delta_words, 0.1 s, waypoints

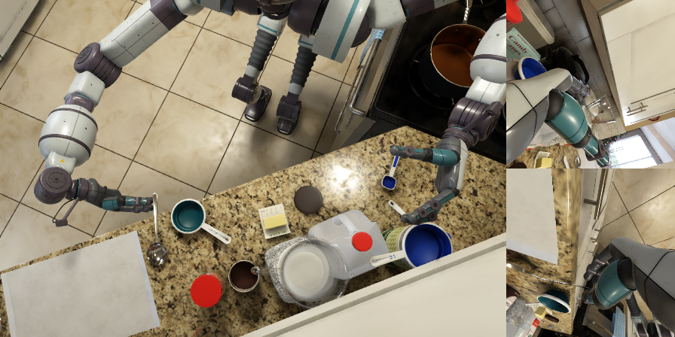R -322 1102 145, 100 0 -4, 0 100 0, 20, tips 22 38 154, 34 78 155, 9 79 155. L 318 762 141, -97 -16 -21, -19 -11 98, 119, tips 21 14 152, 30 -130 154, 6 -130 154. Camera 1101, 0 98 22, 100 0 0

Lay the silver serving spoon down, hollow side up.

R right 22 near 3 cw 1 close 19t500510500i500490500m500490500 L right 0
